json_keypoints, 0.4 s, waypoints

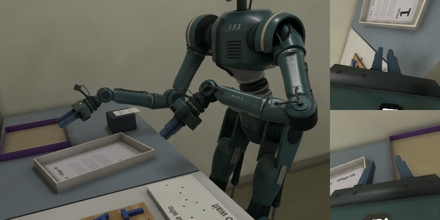R 703 -334 938, 91 -13 -38, -14 -99 0, 50. L 469 93 943, 73 -30 -62, -67 -13 -73, 13. Base. Camera 1049 1135 1385, -47 -83 -29, -85 51 -9
{"right": {"points": [593.2, -318.6, 984.3, 707.9, -299.5, 938.4, 697.9, -369.2, 938.1]}, "left": {"points": [381.9, 129.2, 1016.8, 458.0, 90.8, 930.8, 479.9, 95.0, 954.5]}, "base": [0.0, 0.0, 0.000]}

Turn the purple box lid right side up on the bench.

{"right": {"points": [629.2, -330.2, 970.9, 734.7, -315.6, 905.2, 719.9, -384.5, 904.0]}, "left": {"points": [381.8, 129.3, 1016.8, 457.9, 90.8, 930.8, 479.8, 95.0, 954.5]}, "base": [0.0, -0.2, 0.000]}
